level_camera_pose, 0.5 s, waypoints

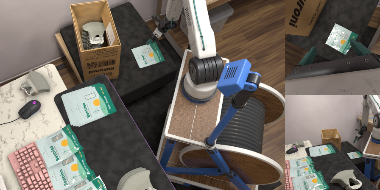R 127 1601 1253, -43 90 12, 47 10 88, 110. Camera 1848, 4 89 46, 100 -4 0
R532900563457590512547510588110

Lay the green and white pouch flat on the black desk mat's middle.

R541919570457589516557513581110
